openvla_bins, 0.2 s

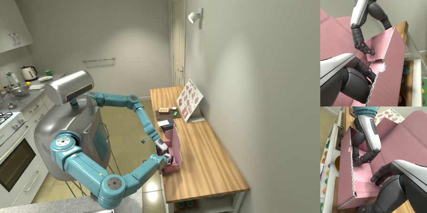R 44 388 1018, 12 80 58, 51 -55 66, 61, tips 15 9 124, 22 84 125, 4 85 125. L 28 361 1129, 15 90 40, -77 -15 62, 0, tips 15 -47 117, 24 -51 126, 3 -44 122. Base. Camera 911, -6 -85 -52

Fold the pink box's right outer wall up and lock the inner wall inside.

125 133 127 122 105 117 161 128 128 128 128 128 128 128 128 128 128 128 128 128 128 128 0 128 128 128 128 128 128 128 128 128 128 128 128
